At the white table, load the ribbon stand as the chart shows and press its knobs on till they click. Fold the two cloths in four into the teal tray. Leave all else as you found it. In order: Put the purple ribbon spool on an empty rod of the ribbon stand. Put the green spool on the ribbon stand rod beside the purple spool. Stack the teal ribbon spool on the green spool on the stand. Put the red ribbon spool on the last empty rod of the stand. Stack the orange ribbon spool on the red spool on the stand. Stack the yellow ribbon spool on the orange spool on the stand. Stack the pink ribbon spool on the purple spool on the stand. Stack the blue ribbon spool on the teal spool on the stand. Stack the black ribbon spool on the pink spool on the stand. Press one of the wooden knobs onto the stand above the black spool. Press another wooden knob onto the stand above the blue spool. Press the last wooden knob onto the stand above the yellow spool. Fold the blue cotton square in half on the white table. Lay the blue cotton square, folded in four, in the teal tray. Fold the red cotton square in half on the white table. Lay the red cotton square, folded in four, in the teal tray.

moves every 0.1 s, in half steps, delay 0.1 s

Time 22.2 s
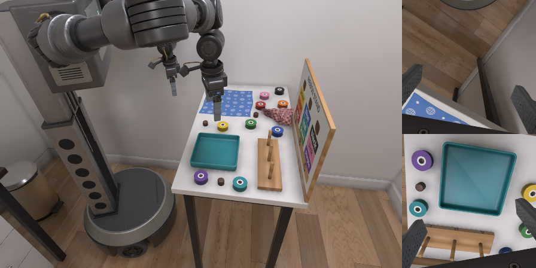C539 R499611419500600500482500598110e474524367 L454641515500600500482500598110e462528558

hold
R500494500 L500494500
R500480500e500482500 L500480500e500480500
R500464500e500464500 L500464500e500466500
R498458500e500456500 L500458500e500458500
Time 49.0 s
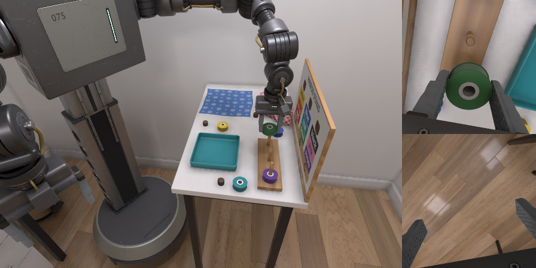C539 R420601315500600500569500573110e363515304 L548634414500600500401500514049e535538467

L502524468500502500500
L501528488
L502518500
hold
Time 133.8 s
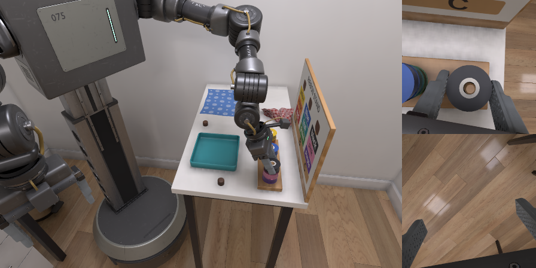C539 R420601315500600500569500573110e363515304 L546646385543589485467500406049e526554448

L500510500
hold
L500500500
hold
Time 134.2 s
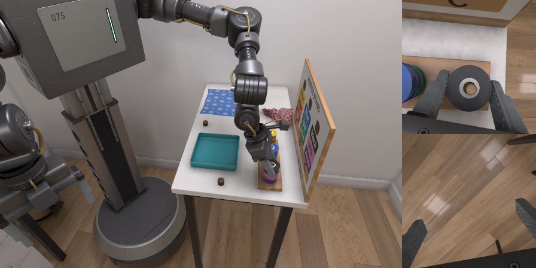C539 R420601315500600500569500573110e363515304 L546648385543589485467500406049e526555447

hold
hold
hold
hold
L500500500500500500513
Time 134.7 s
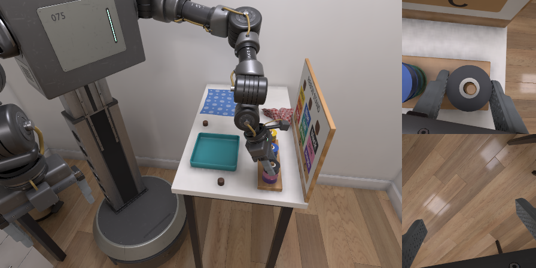C539 R420601315500600500569500573110e363515304 L546648385543589485467500406049e526555447

hold
hold
hold
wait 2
L500486500
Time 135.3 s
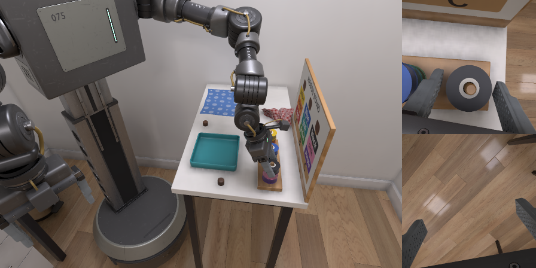C539 R420601315500600500569500573110e363515304 L546648385543589485467500406062e526555447

L500470500
L500452500
L496444501500502500497
L484450500503514504500
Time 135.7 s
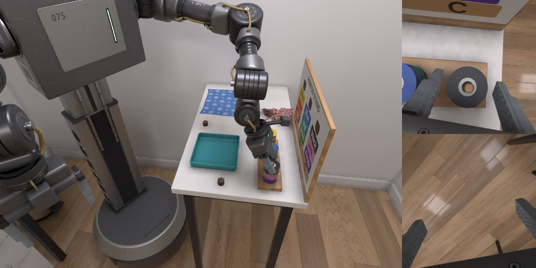C539 R420601315500600500569500573110e363515304 L546642384543589485467500406062e527552448

L470470500507526509500
L464488500509530511500
L462500499509532511495
L460504497506534513500
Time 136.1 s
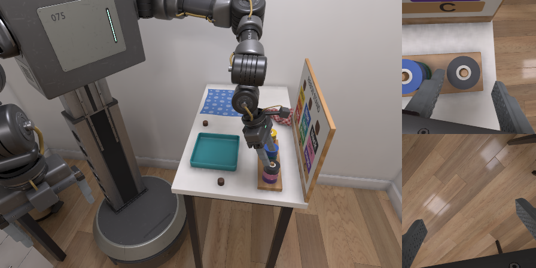C539 R420601315500600500569500573110e363515304 L541635385536592482453502412059e529546450

L460504499506534513500
L460502499509532511500
L462502499509532511495
L462506499509534509500
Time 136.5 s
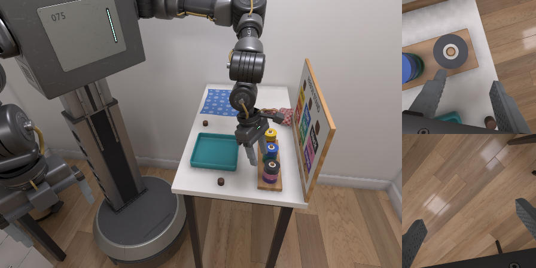C539 R420601315500600500569500573110e363515304 L533636384524595480433501426054e530546452

L462510501509534509500
L462516501509534507500
L464520501509534505497
L466520502510534503500
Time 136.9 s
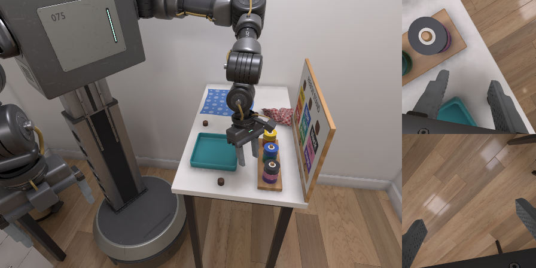C539 R420601315500600500569500573110e363515304 L524638384513598482417501445049e529546450

L466520502510534501500e489500478
L466520502510534501500e487498474
L466520502510534503497
L465520504510534503500
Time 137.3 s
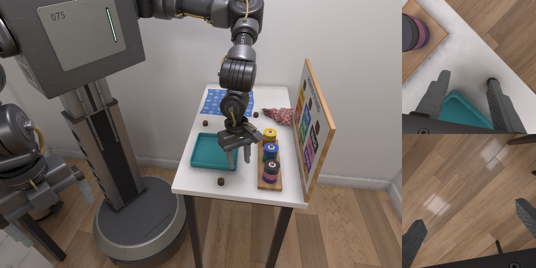C539 R420601315500600500569500573110e363514304 L517642385507599487405503468046e527546446

L467520504510532503500
L466520502510534503500
L466520502510534503497
L466522502510534501500
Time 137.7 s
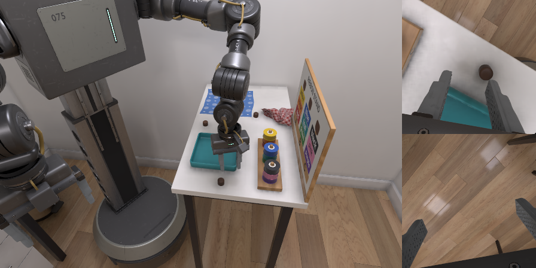C539 R420601315500600500569500573110e363515304 L510647385502600493400502492043e523548441

L469528502510532501500
L477542503508522501500
L488554502504510500500
L496552501500504500500
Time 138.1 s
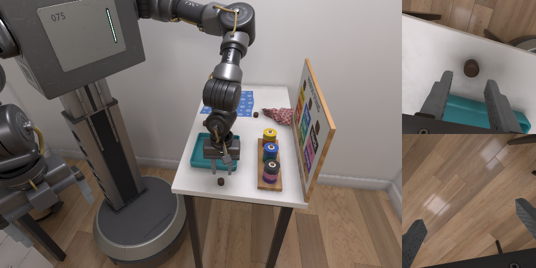C539 R420601315500600500569500573110e363515304 L504653386501600500401501514040e519551435

L500540500
L502528500
L500520500
L500512500
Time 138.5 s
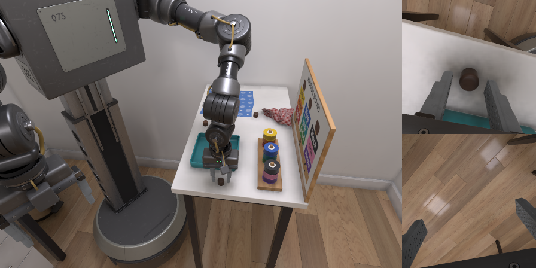C539 R420601315500600500569500573110e363515304 L503662386500600500401500516040e517557433

L498510500
hold
hold
hold
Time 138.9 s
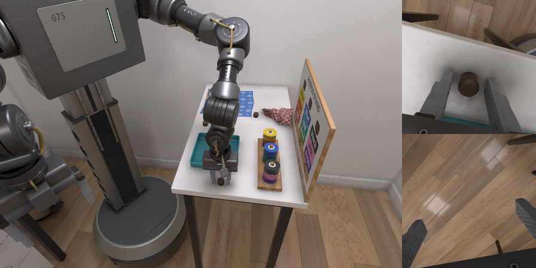C539 R420601315500600500569500573110e363515304 L503665386500600500401500516040e516559433

L500498500500500500460
hold
L500500500
hold
hold
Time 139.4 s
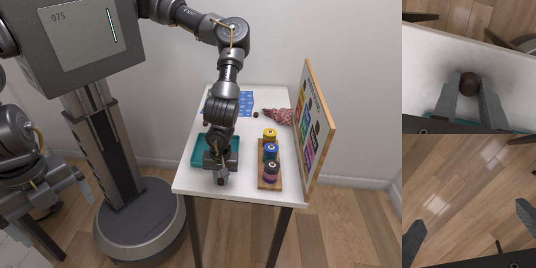C539 R420601315500600500569500573110e363515304 L503664386500600500401500516023e516559433

hold
L500488500
L502472500
L502454500
L508442501
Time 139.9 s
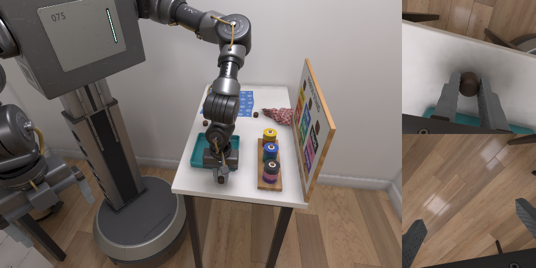C539 R420601315500600500569500573110e363515304 L503661386501600500401501516022e517557434

L532438500
L558438501
L572442501502500502500
L579446500
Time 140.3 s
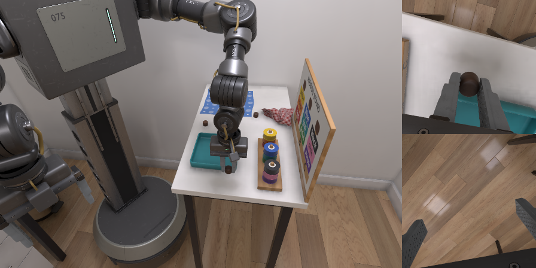C539 R420601315500600500569500573110e363515304 L511648386500600500401500516022e521548436

L581450500
L583452500
L589464499
L591478499
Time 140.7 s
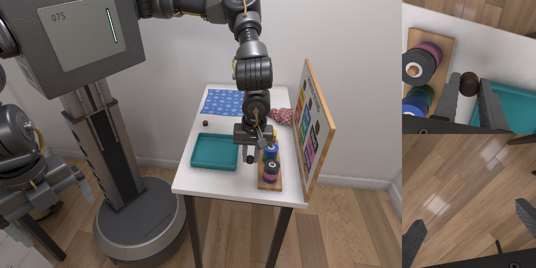C539 R420601315500600500569500573110e363515304 L529637385499600500401499516022e523540439

L579494498
L565504498
L536518499
L512524500
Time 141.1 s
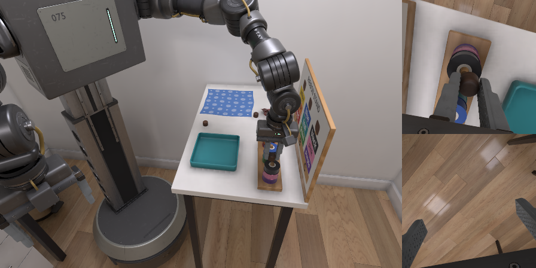C539 R420601315500600500569500573110e363515304 L544636385499600500401499516022e521540436

L502518502
L500506500
hold
hold
hold
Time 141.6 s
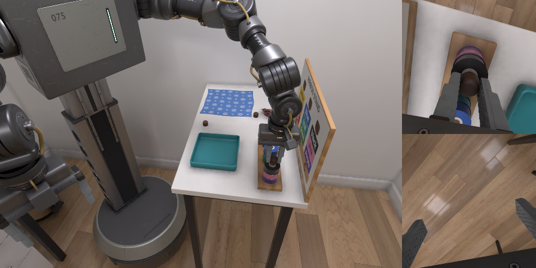C539 R420601315500600500569500573110e363515304 L545640385500600500401500516022e520543435

hold
L498502500
L498504502
L500506502
L500506500
L500506500
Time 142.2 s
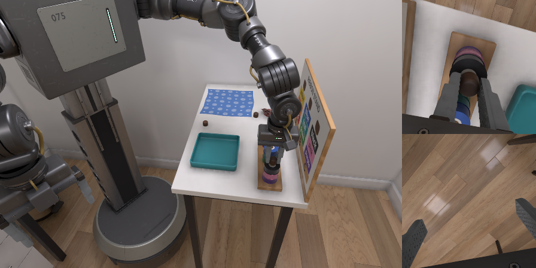C539 R420601315500600500569500573110e363515304 L545640385500600500401500516022e520544435

L500506500
L500506500
L500506500
L500506500
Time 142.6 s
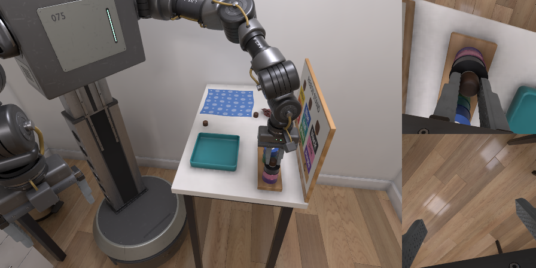C539 R420601315500600500569500573110e363515304 L545642385500600500401500516022e520545435

L500506500
L500500500
hold
L500500500
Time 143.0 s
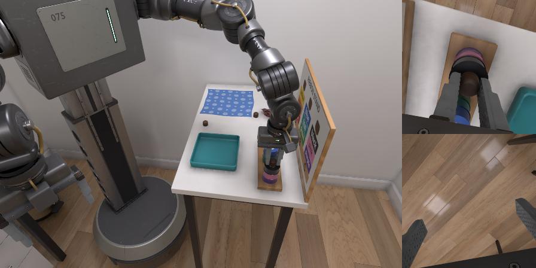C539 R420601315500600500569500573110e363515304 L545642385500600500401500516022e520545435

hold
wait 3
L500502500
L500504500
hold
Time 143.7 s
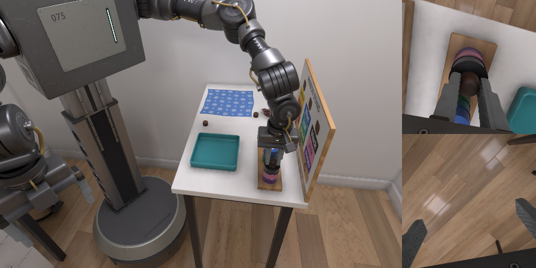C539 R420601315500600500569500573110e363515304 L545642385500600500401500516022e520545435

L500506500
L500508500
hold
L500510500
L500512500
L500512500
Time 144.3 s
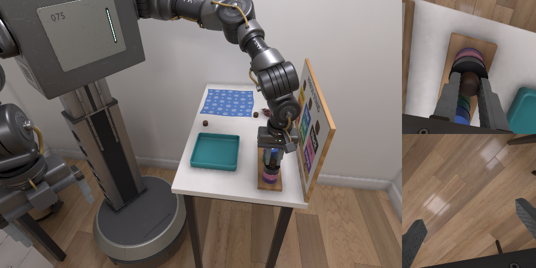C539 R420601315500600500569500573110e363515304 L545642385500600500401500516022e519546434

L500514500
hold
L500516500
L500518500
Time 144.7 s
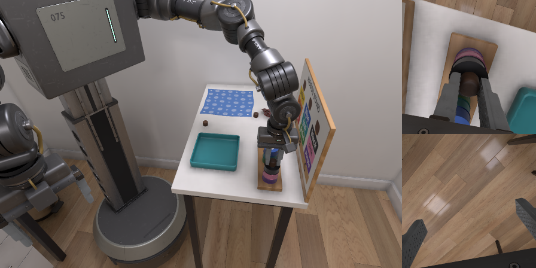C539 R419601315500600500569500573110e363515304 L545642385500600500401500516023e519546434

hold
L500520500
L500522500
L500522500
L500522500
L500522500
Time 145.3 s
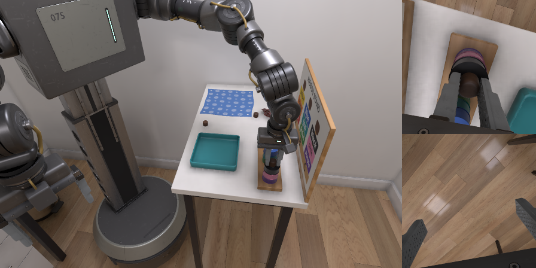C539 R419601315500600500569500573110e363515304 L545643385500600500401500516023e519546434

L500524502
hold
L500524502
L500524502
